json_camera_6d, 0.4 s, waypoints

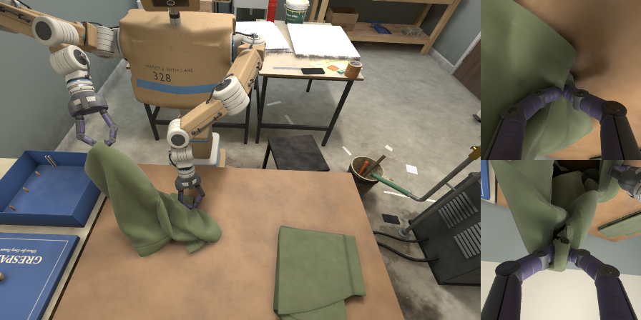R -380 -39 660, 31 94 13, 88 -33 33, 0, tips 0 -11 144, 0 6 142. L -183 176 906, 4 87 49, 88 -26 39, 0, tips 0 10 143, 0 -6 142. Base. Camera 1630, 4 -65 -75
{"right": {"position": [-0.380, -0.039, 0.660], "rotation": [-0.355, -0.014, 0.935, 0.884, -0.331, 0.331], "gripper": 0.000, "thumb": [0.000, -0.011, 0.144], "index": [0.000, 0.006, 0.142]}, "left": {"position": [-0.183, 0.176, 0.906], "rotation": [-0.467, -0.418, 0.779, 0.883, -0.262, 0.389], "gripper": 0.000, "thumb": [0.000, 0.010, 0.143], "index": [0.000, -0.006, 0.142]}, "base": [0.000, 0.000, 0.000]}

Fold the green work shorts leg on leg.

{"right": {"position": [-0.380, -0.040, 0.660], "rotation": [-0.356, -0.013, 0.934, 0.883, -0.331, 0.332], "gripper": 0.000, "thumb": [0.000, 0.012, 0.131], "index": [0.000, -0.022, 0.126]}, "left": {"position": [-0.181, 0.177, 0.907], "rotation": [-0.467, -0.418, 0.779, 0.883, -0.263, 0.389], "gripper": 0.000, "thumb": [0.000, -0.011, 0.132], "index": [0.000, 0.022, 0.125]}, "base": [0.000, 0.000, 0.000]}
